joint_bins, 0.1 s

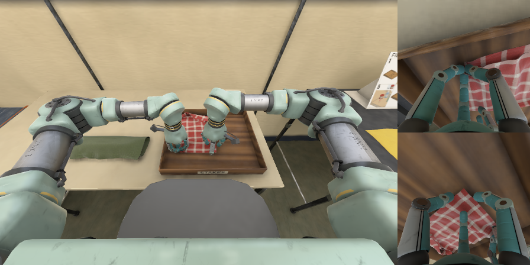R joints 85 24 -93 110 -129 105 125, 435 -63 37, 0 0 -100, -32 95 0, 44, tips 0 -30 147, 26 15 147, -26 15 147. L joints 81 29 -91 112 -133 107 68, 434 91 22, 0 0 -100, 95 31 0, 2, tips 0 11 146, 5 -3 148, -10 -5 147. Torso joints 280. Base. Head 0 50. Camera 102 0 531, 64 0 -77, 0 -100 0

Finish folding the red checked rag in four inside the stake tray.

128 128 128 128 128 128 128 79 128 128 128 128 128 128 128 128 128 128 128 128 128 128 128 128 4 128 128 128 128 128 128 128 128 128 128 128 128 128 128 128
